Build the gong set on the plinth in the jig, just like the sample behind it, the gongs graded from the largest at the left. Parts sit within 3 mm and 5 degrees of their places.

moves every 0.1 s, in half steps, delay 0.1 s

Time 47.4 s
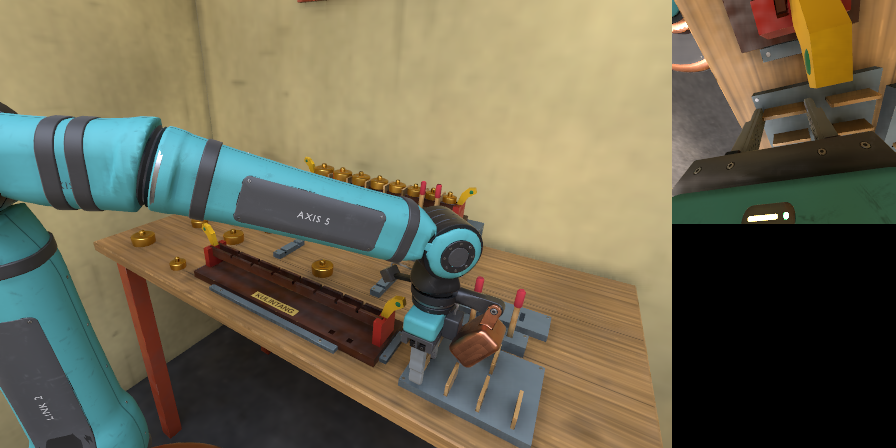C524 R540617363500600500556500583055

R497498499500500500490
R497496499500500500490
R497482499500500500490
R497464499
R496434500
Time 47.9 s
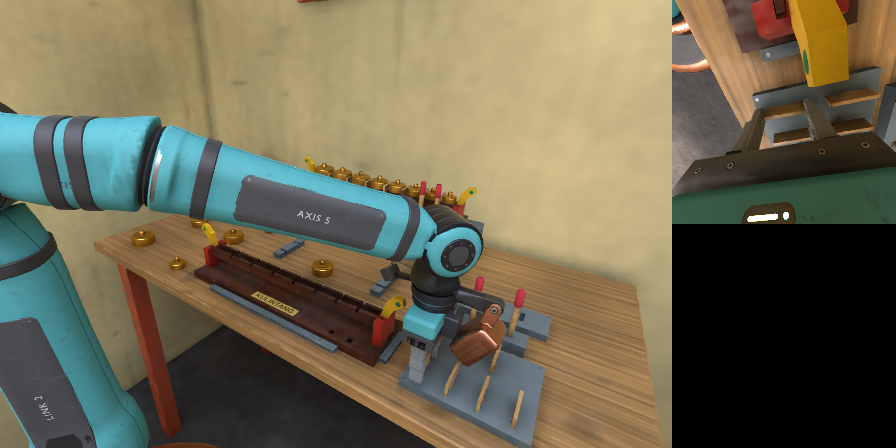C524 R540615363500600500556500583055

R491410504
R480388509
R467376514
R449376522
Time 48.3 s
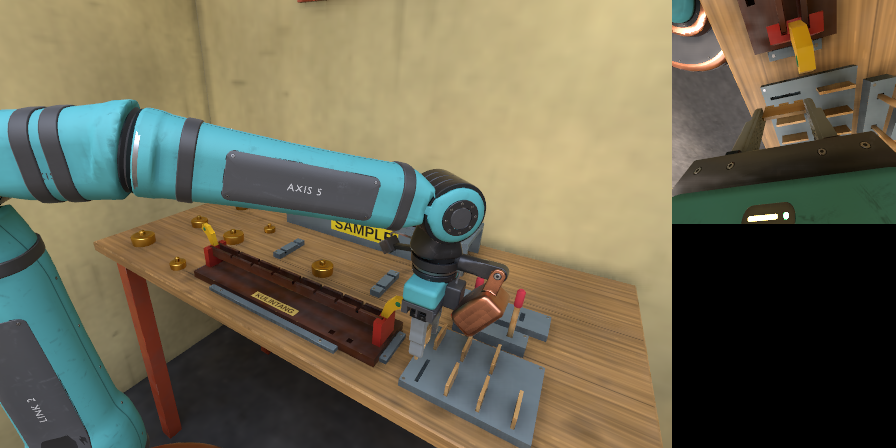C524 R537598365500600500556500583055

R431382532
R414396544
R400412552
R390432558
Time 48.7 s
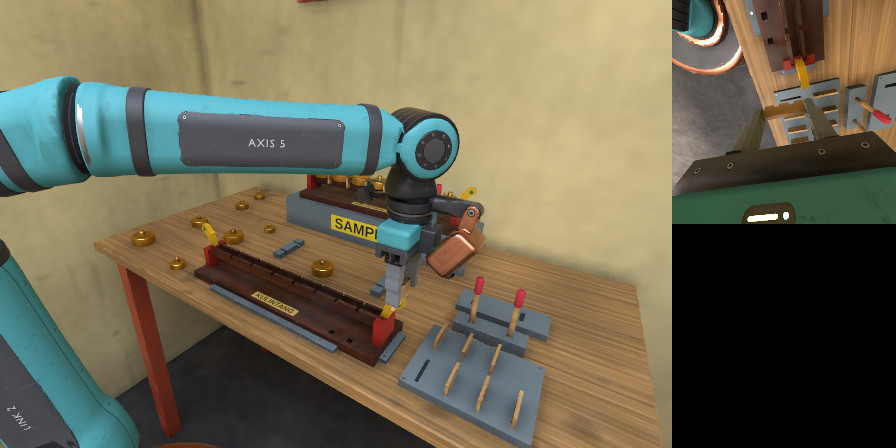C524 R527582370501600500556500583055

R384448565
R380464570
R379476574
R379488578
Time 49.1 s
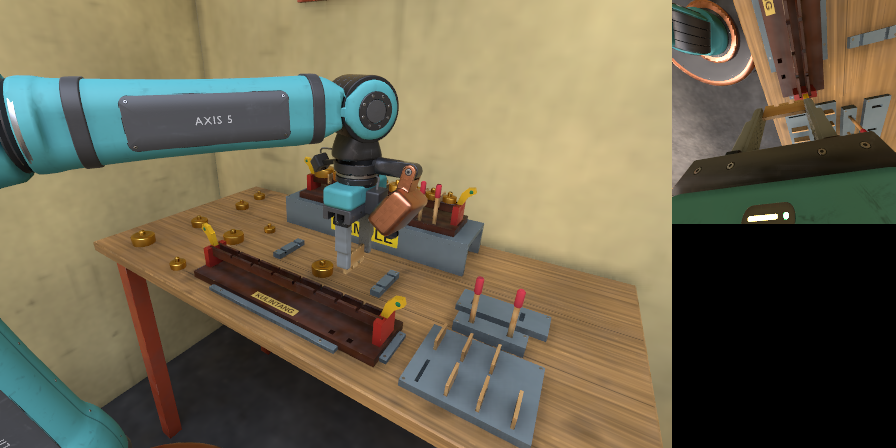C524 R506573382501600499556500583055

R381496582
R382506586
R385512587
R387520590
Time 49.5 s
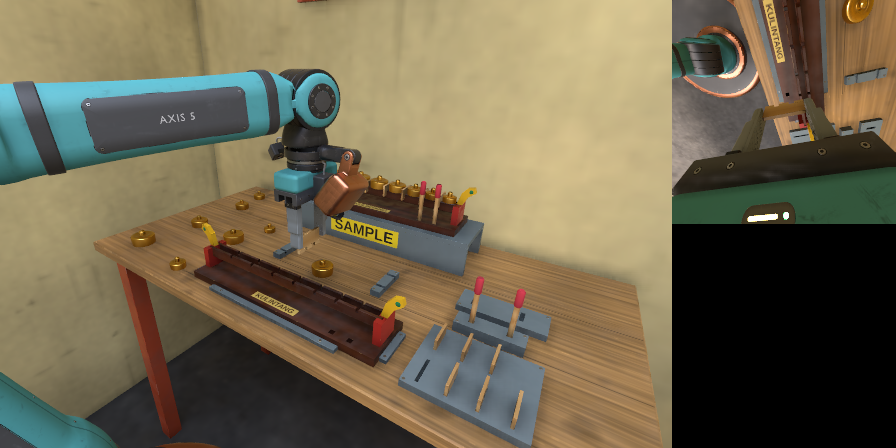C524 R486573396501600499556500583055

R389526592
R393532594
R397536595
R401544598
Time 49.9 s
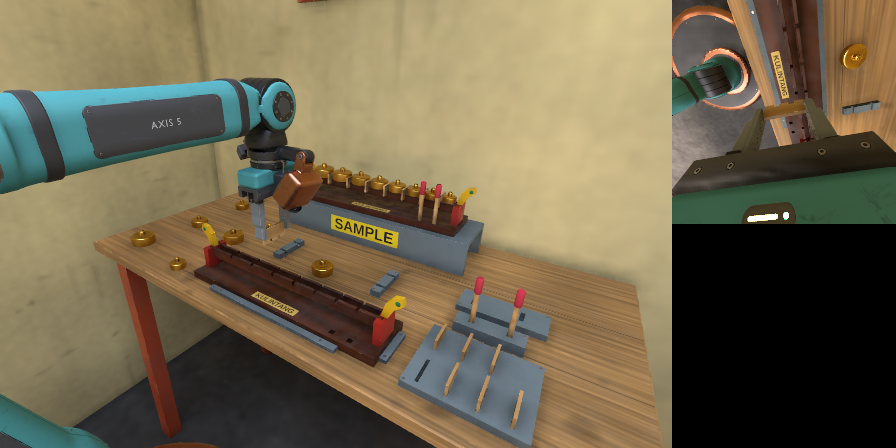C524 R471577409501600499556500583055

R403548599
R406554600
R411560597
R423564588
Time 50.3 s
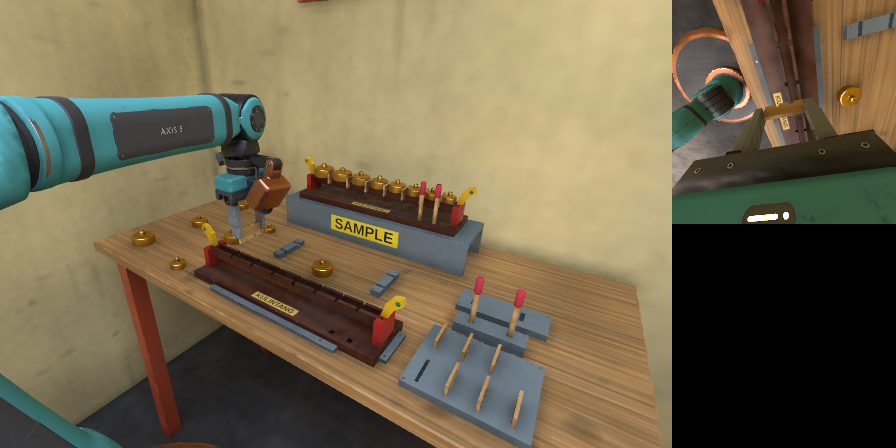C524 R454586427501600499556500583055

R435566576
R455562552
R472552532
R488536512
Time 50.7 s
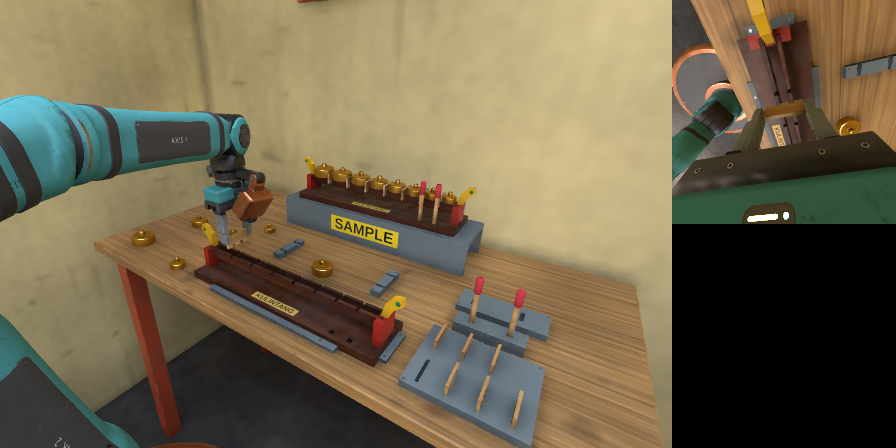C524 R446595437500600500556500583055

hold
hold
hold
hold
R497504499
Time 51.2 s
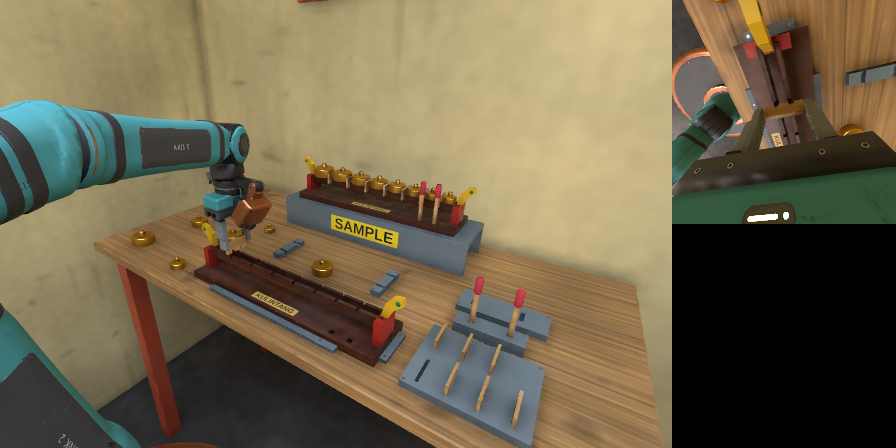C524 R445599438500600500556500583055

R497508499
R497512497
R498514496
R498514494
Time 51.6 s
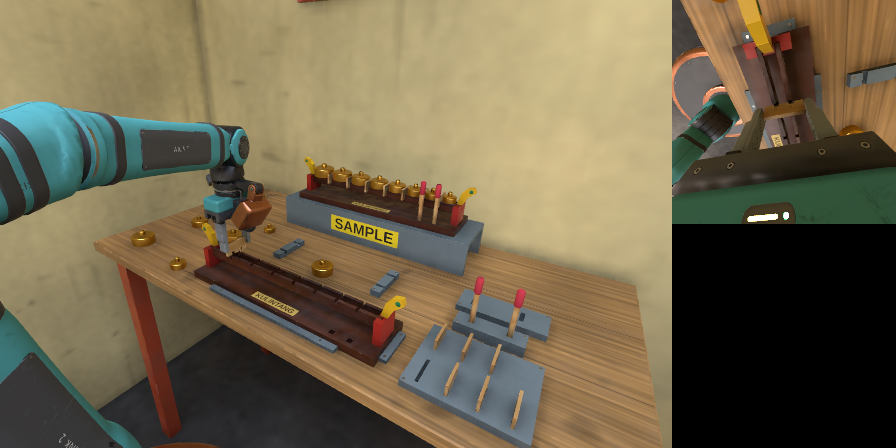C524 R444601438500600500556500583055

R498514494
R496516495
R497518497
R497514499
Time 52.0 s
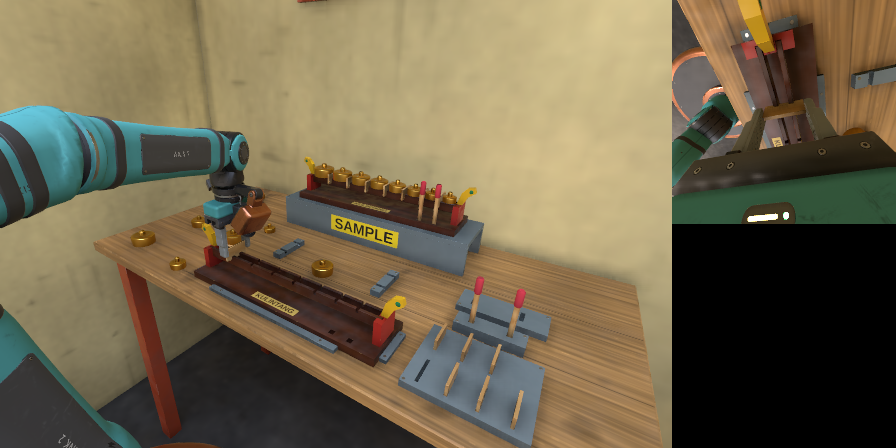C524 R444604438500600500556500583055

R499508498
hold
hold
R499502498500500500511
hold
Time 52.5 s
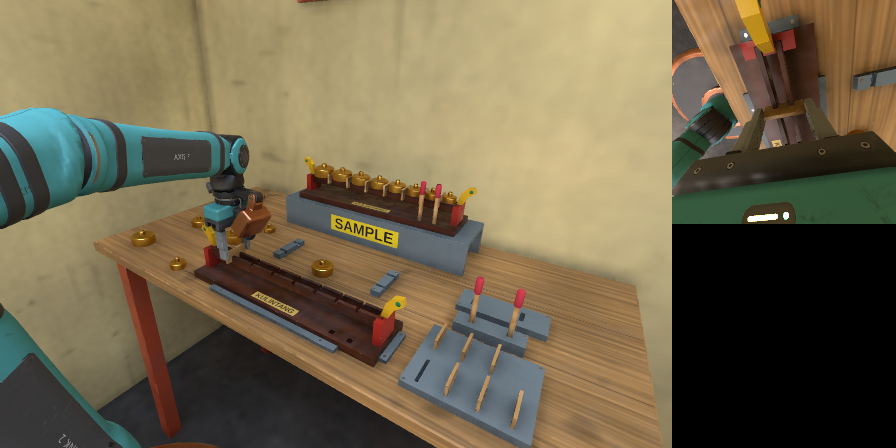C524 R444605438500600500556500583055

hold
hold
R499488498
R499474498
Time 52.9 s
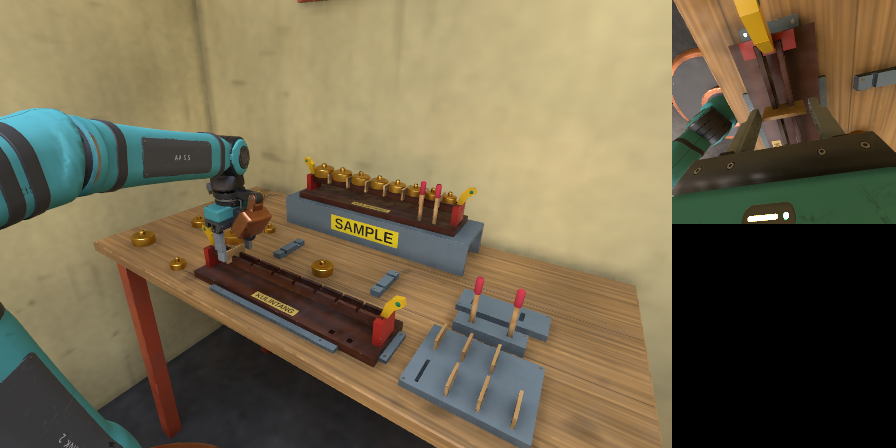C524 R444605438500600500556500583066

R511460500
R532450499
R565450498
R596460495
